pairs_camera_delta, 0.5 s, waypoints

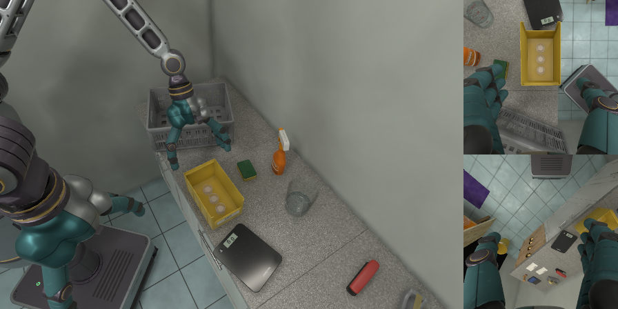R -289 215 597, -1 62 79, 23 -77 60, 202, tips 0 -119 232, 37 116 235, 0 116 235, -37 116 235. L -126 -7 1066, 19 84 50, -85 40 -34, 183, tips 0 107 232, 37 -104 234, 0 -104 234, -37 -104 234. Camera 1962, 2 -62 -79

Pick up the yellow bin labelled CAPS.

R: position x=-2 y=+2 z=-2 rotation rx=-0.3 ry=-0.4 rz=+0.4 thumb thumb_x=+0 thumb_y=+0 thumb_z=+0 index index_x=+0 index_y=+0 index_z=+0 middle middle_x=+0 middle_y=+0 middle_z=+0 ring ring_x=+0 ring_y=+0 ring_z=+0 | L: position x=+7 y=+24 z=+9 rotation rx=-0.5 ry=+0.6 rz=-0.9 grip=+1 thumb thumb_x=+0 thumb_y=+1 thumb_z=-1 index index_x=+0 index_y=-1 index_z=+0 middle middle_x=+0 middle_y=+0 middle_z=+0 ring ring_x=+0 ring_y=+0 ring_z=+0
